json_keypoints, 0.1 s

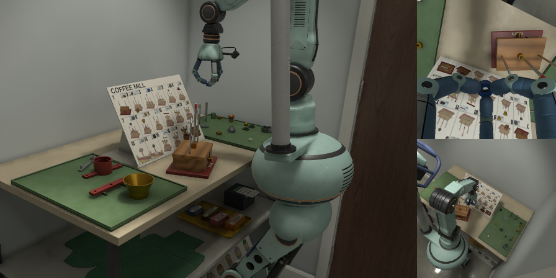R 283 43 282, 0 0 -100, 14 99 0, 15, tips 0 -17 132, 12 7 133, -14 8 132. Base. Camera -533 1267 563, 52 -79 -32, -82 -56 6
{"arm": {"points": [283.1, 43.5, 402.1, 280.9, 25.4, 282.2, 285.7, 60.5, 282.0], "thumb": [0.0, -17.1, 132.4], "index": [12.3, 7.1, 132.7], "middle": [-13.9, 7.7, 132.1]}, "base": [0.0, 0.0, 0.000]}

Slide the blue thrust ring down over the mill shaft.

{"arm": {"points": [271.6, 94.9, 405.1, 270.8, 85.5, 285.0, 273.2, 106.0, 285.2], "thumb": [0.0, -13.0, 130.1], "index": [5.4, 3.3, 127.7], "middle": [-6.8, 3.9, 127.2]}, "base": [-0.1, 0.3, 0.000]}
